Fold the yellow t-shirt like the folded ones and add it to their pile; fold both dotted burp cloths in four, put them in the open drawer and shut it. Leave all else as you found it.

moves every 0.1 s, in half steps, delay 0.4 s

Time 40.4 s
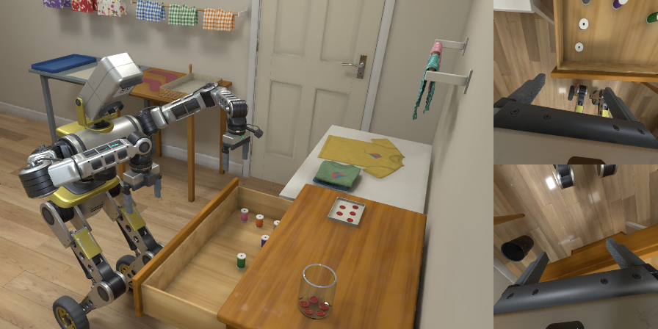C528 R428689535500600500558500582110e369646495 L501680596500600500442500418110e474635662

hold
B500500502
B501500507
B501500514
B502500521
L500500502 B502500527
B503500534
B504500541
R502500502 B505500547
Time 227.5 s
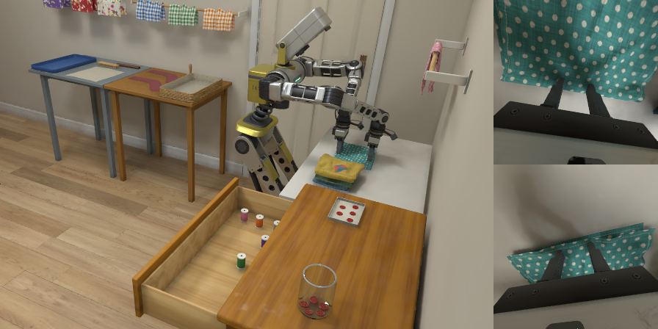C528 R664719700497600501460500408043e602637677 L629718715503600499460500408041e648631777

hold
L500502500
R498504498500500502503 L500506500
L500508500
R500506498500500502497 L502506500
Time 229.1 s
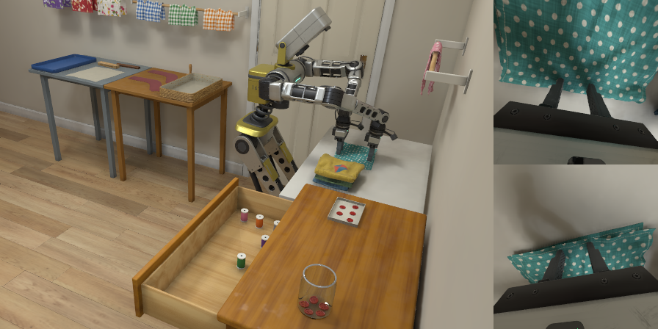C528 R664719700497600502460500409042e602638677 L629719715503600499460500408044e648632776

hold
L500506502
R500506498498500502490 L500506502500500502490
L500506500500500502490
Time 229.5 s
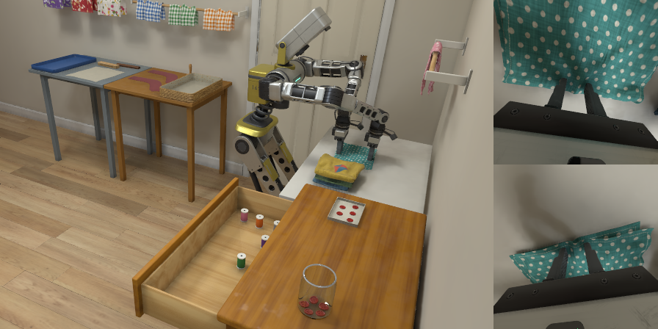C528 R664719700497600502460500409032e602638677 L629719715503600499460500408032e648632776

hold
hold
R498508500500500500490 L500508502500500500490
L500506500500500500490
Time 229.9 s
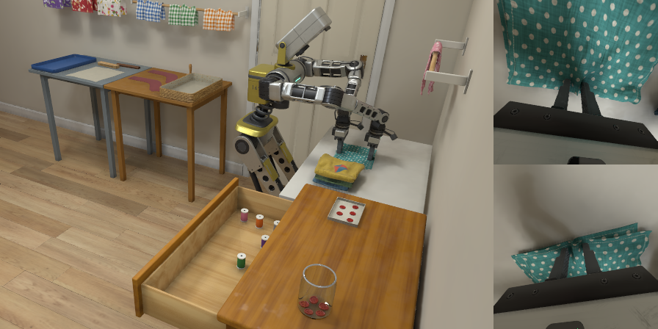C528 R664719700497600501460500409022e602638678 L629719715503600498460500408022e648632777

R498506498500500500494 L500506502500500500494
R498506498500500502494 L500506500500500500494
L500506500500500500495
hold
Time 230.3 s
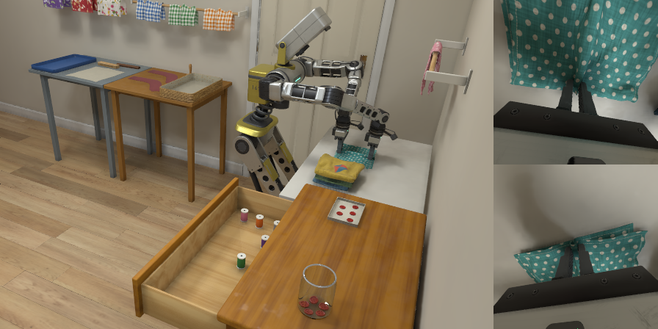C528 R664719700497600501460500409012e602637677 L629719715503600498460500408012e648632777

hold
hold
hold
hold
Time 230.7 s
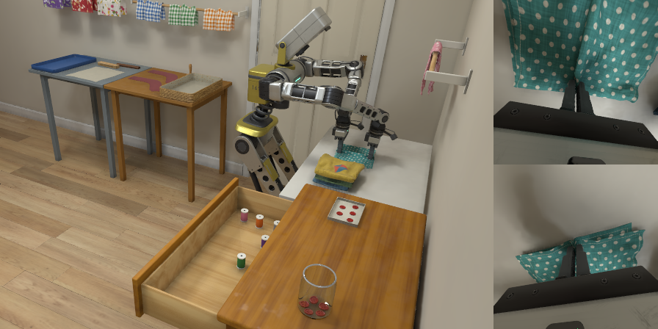C528 R663719700497600501460500409005e602638677 L629719715503600498460500408005e648632777

hold
hold
hold
hold
L500508502
hold
hold
L500506502
R500508498
hold
hold
R500506500 L498508502
hold
hold
L500506502
R500508498
hold
R500506498 L498508502
hold
hold
hold
L500506502
hold
hold
R500508498 L498508502
hold
R500506498
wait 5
R500508498
hold
R500506498
hold
hold
hold
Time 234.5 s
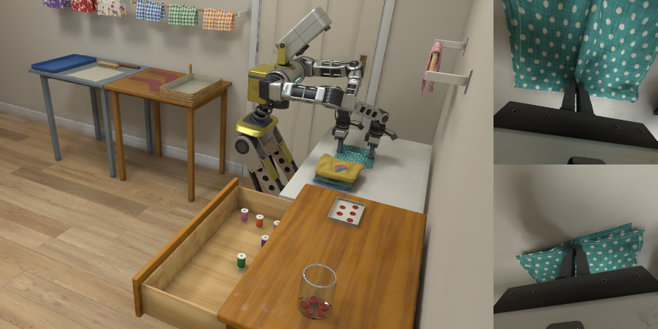C528 R663719700497600501460500409005e602638677 L629719715503600498460499408005e648632777

hold
hold
R500508498
hold
R500506498
hold
hold
hold
R500508498500500500497
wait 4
R500498498 L498498502
R500488498 L498486502
R502474500 L498474502502500502492
R502462502 L499464504
R502458502500498500500 L499458504
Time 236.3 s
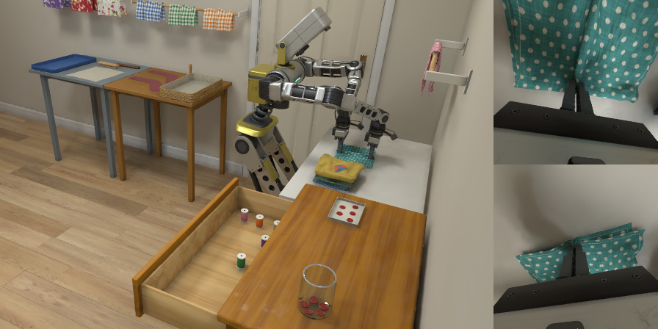C528 R663719700497600501460500409004e602637677 L629719715503600498460499408005e648632777

R502460502 L499458504500498500500
R502460502 L499460504
R502458502 L499460506
R505458503 L501460506
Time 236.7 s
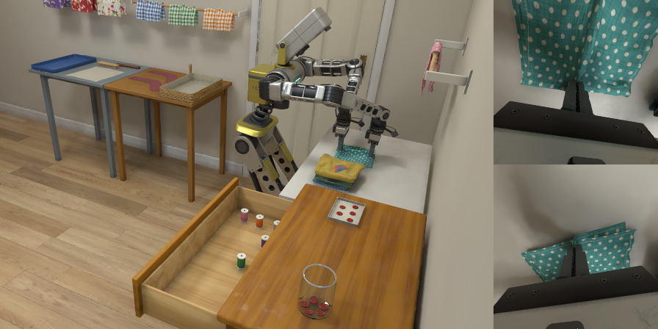C528 R663713700497600501460500409004e601634677 L629713715503600499460500408003e649628779

R506458507 L501458506
R506458509 L502460510
R508458510 L503460512
R509462512 L503464514
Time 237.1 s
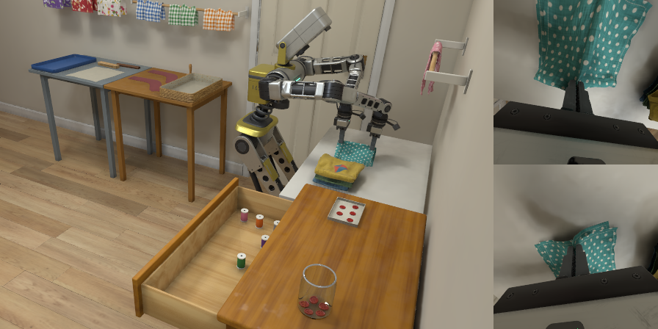C528 R664704701496600501460500408004e600629676 L629704716503600499461500408003e649623781

R509466514 L505466515
R510470516 L506474519
R512476518 L506480519e500482520
R512484516 L506486517
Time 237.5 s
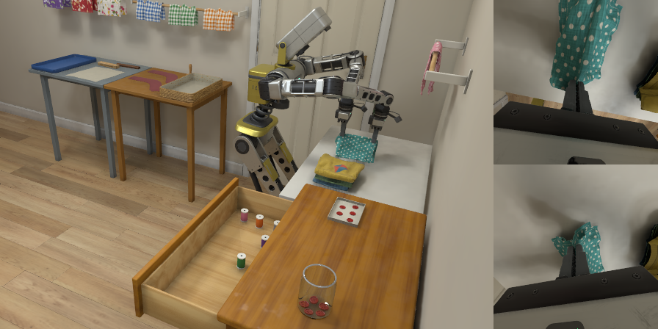C528 R665695703496600501460500408004e601625678 L631695719503600499461500408003e649619785

R508490510 L505490513
R505494505 L502496508
hold
R504500499
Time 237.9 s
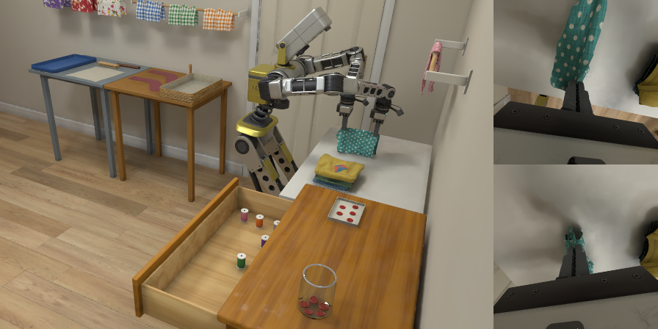C528 R666690707496600502460500408004e602624682 L632690722503600499460500408003e649615790

hold
hold
hold
hold
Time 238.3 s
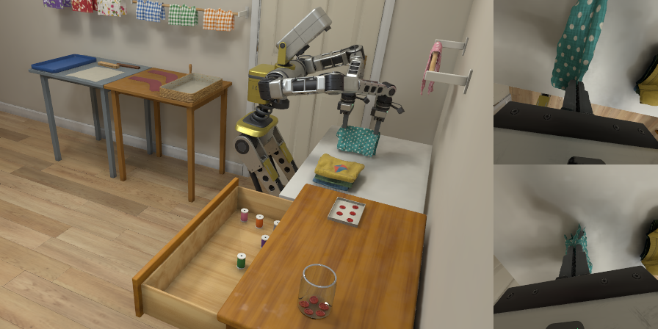C528 R667689708496600502460500408004e602624683 L633689723503600499461500408003e650615791

hold
hold
hold
hold
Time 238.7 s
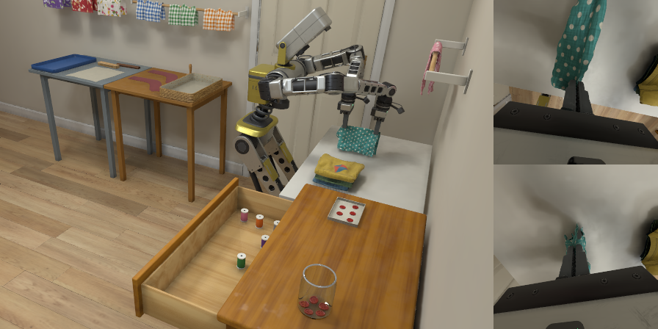C528 R667689708496600502460500408004e602624683 L633689723503600499461500408003e650615791

hold
hold
hold
hold
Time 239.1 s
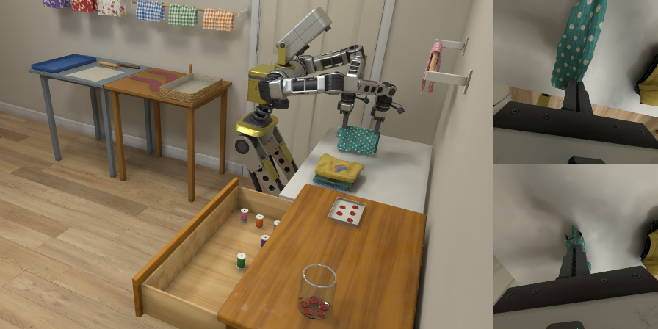C528 R667689708496600502460500408004e602624683 L633689723503600499461500408003e650615791

hold
hold
hold
hold
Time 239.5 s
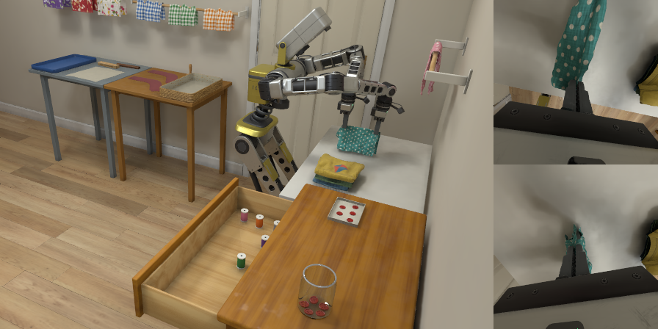C528 R667689708496600502460500408004e602624683 L633689723503600499461500408003e650615791

hold
hold
hold
hold
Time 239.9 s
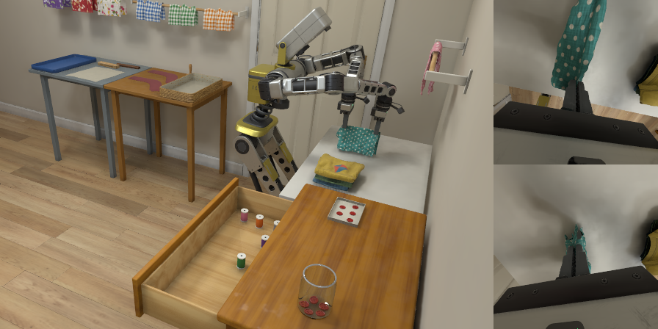C528 R667689708496600502460500408004e602624683 L633689723503600499461500408003e650615791

hold
hold
hold
hold
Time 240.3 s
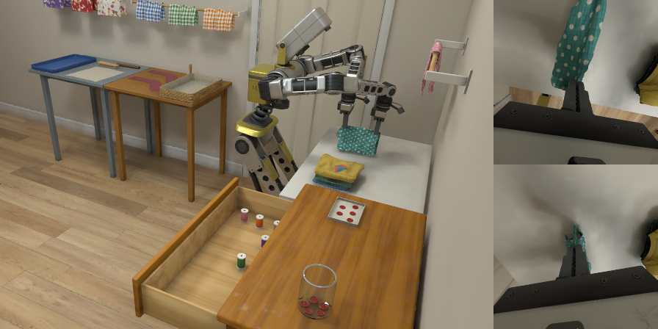C528 R667689708496600502460500408004e602624683 L633689723503600499461500408003e650615791

hold
R501506494 L497508497
R498512490 L496514491
R497518484 L492522483
